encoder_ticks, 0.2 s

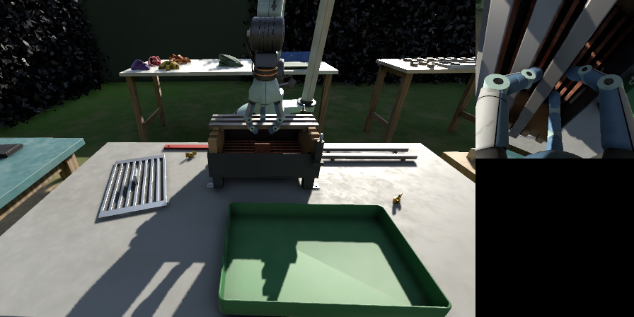R joints 15 2 117 2 59 -8, 327 -90 167, -14 2 -99, 98 -14 -14, 38, tips 0 -27 147, 24 13 147, -23 13 147. Torso joints 163. Base. Camera 996 -228 451, -86 8 -50, 10 99 -2
2217,2069,3377,2076,2714,1957,38,0,-27,147,24,13,147,-23,13,147,163,0,0,2048

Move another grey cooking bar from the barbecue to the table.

2217,2070,3376,2076,2714,1957,19,0,-20,145,16,9,144,-15,8,144,163,0,0,2048
